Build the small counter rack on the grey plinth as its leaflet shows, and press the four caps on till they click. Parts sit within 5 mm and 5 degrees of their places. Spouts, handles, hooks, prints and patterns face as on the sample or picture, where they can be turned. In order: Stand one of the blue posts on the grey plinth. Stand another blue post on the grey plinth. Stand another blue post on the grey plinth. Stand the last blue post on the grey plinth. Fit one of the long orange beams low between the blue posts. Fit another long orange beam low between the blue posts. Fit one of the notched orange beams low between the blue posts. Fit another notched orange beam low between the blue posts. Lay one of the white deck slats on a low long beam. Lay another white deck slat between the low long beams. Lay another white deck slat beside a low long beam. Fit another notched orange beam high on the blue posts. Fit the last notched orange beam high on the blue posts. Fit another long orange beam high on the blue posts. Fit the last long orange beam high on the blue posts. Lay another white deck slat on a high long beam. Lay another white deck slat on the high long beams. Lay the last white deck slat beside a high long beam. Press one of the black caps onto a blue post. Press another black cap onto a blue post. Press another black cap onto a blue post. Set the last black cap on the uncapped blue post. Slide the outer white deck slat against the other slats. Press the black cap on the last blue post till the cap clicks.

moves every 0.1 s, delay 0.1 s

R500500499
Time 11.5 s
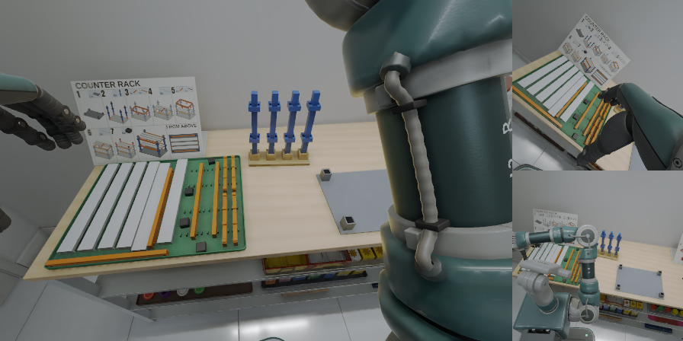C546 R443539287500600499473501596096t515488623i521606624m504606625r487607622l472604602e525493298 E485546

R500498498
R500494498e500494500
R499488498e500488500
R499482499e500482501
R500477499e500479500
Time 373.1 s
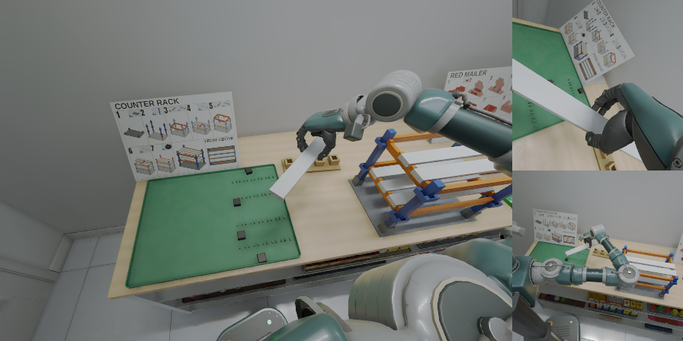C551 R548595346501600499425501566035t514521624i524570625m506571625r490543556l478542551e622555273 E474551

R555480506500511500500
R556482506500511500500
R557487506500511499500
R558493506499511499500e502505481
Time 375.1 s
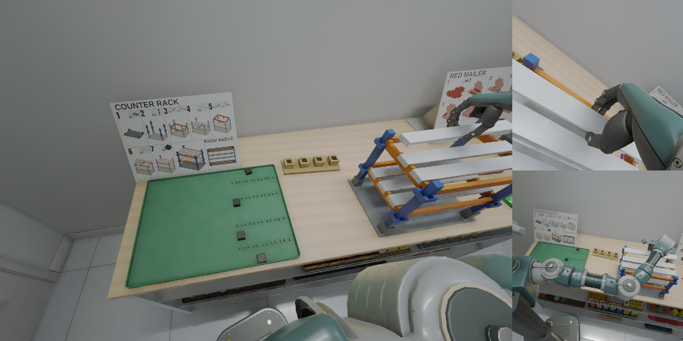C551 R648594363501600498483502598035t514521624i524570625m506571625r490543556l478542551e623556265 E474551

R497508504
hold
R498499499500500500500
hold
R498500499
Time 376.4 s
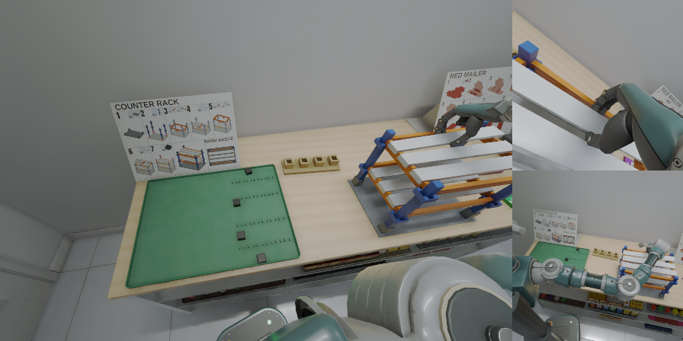C551 R647602365503600500484500599035t515521624i524570625m506571625r490543556l478542551e623557265 E474551

R499503499499500502500
R498502499
hold
hold
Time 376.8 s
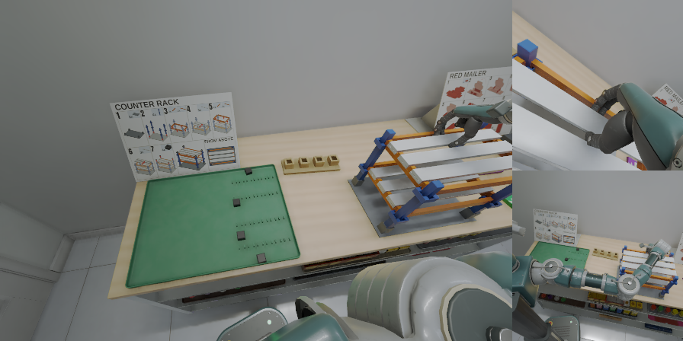C551 R647603365501600499484501599035t515521624i524570625m506571625r490543556l478542551e623557266 E474551

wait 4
R498499499
hold
hold
hold
Rt501508499i499496499m500496499
Rt501500500i500499500m500499500
Rt500499500i500501500m500501500
Rt500499500i500502500m500502500
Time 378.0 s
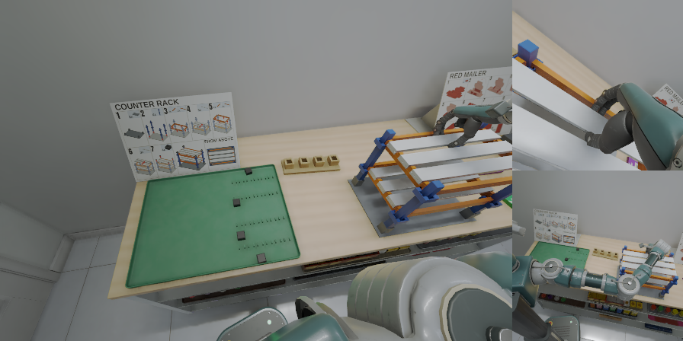C551 R647603365501600499484501599036t515520624i524571625m506571625r490543556l478542551e623557266 E474551

Rt500499500i500503500m500503500
Rt500498500i500503500m500503500
Rt500497500
Rt500496500
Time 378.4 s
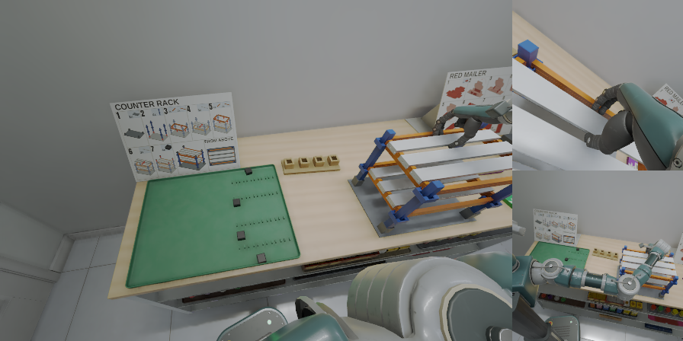C551 R647603365501600499484501599043t515518624i524575626m506575625r490543556l478542551e623557266 E474551

hold
hold
R498497498
R498494499t499497500
R498490499
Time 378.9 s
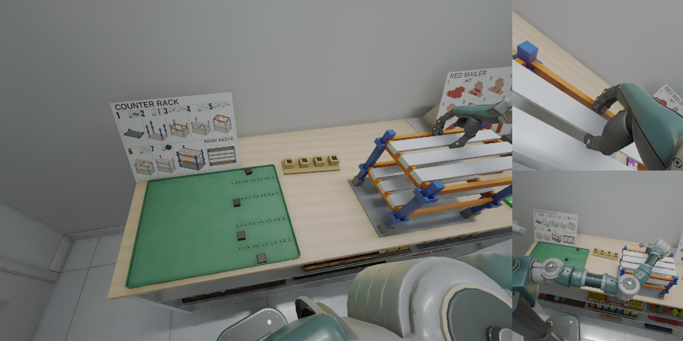C551 R647602365501600499484501599044t515516624i524575626m506575625r490543556l478542551e623557266 E474551

R499487499
R499485499i500501500m500501500
R499484499t500502500r500500503l500499501
R498487499t501503500r500499504l501498505
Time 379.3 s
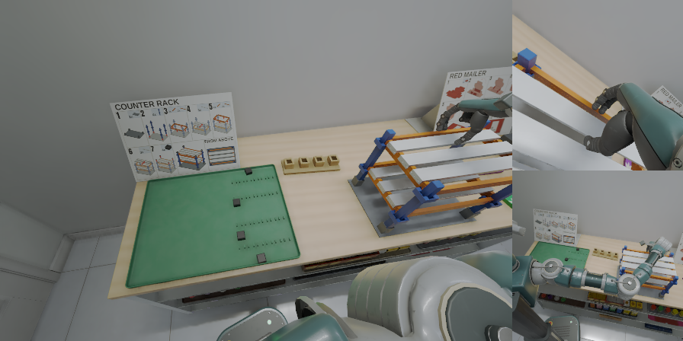C551 R647597365501600499484501599047t514514624i524576626m506576626r490543557l478541551e623556266 E474551

R498493499r500496505l500498504
Rr500498505
Rr500500504l501499503
Rr500501503l501499503
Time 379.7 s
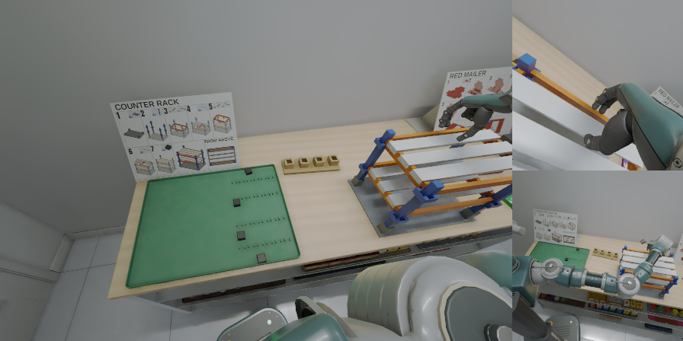C551 R647595365501600499484501599044t515517624i524576626m506576626r490540563l478539555e623556266 E474551

R498497499r500500502
R498490499r500500502l500500502e499494504
R499482499e499485504
R499476499r500500501e499478504
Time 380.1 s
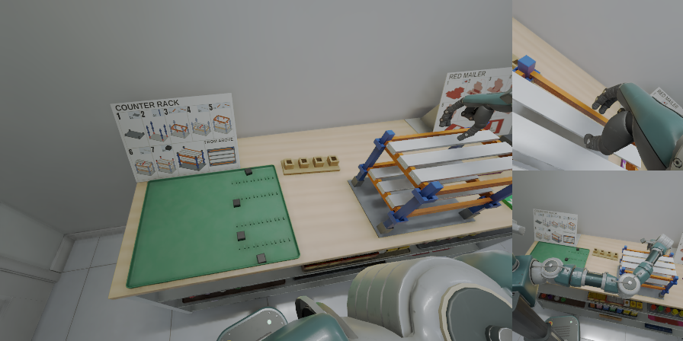C551 R647595365501600499484501599044t515517624i524576626m506576626r490541566l479538559e623557266 E474551

R498478499e499477503
R498482499e499482503
hold
hold
